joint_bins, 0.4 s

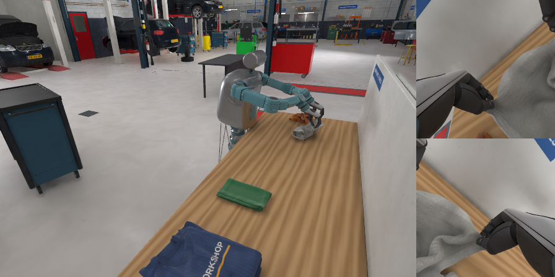R joints 93 27 -92 95 39 -76 82, 621 -107 927, 15 -2 -99, 98 -10 15, 0, tips 20 41 123, 20 57 125, 5 53 123. L joints 76 25 -70 93 28 -79 64, 627 102 915, 15 0 -99, -99 -3 -15, 0, tips 15 -38 125, 22 -53 126, 4 -51 126. Torso joints 262. Base. Camera 677 -1807 1623, -43 78 -45, 88 47 -3

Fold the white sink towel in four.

128 137 128 136 127 141 115 0 128 128 128 128 128 128 128 128 128 128 133 130 141 128 124 129 0 128 128 128 128 128 128 128 128 128 128 128 128 128
